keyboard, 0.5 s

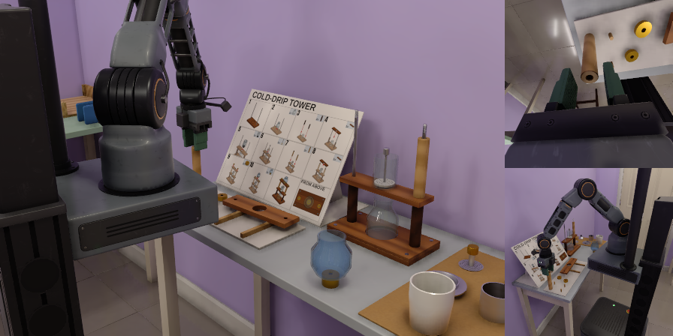R -168 442 1472, 0 100 0, 65 0 -76, 40. Base. Camera 588, -1 33 94, 100 2 0

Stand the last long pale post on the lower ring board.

> f16
